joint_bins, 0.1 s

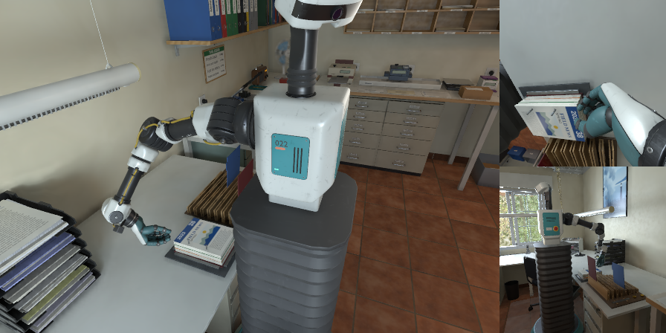R joints -44 69 77 105 -74 17, 17 -494 96, -61 74 -29, 27 -15 -95, 16, tips 15 32 124, 21 62 125, 4 63 125, -12 62 122, -27 63 109. Torso joints 439. Base. Camera 611 134 864, -79 -35 -51, -39 92 -4

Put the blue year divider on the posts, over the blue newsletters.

133 129 137 127 127 118 37 128 128 128 128 128 128 128 128 128 128 128 128 128 128 128 128 128 128 128
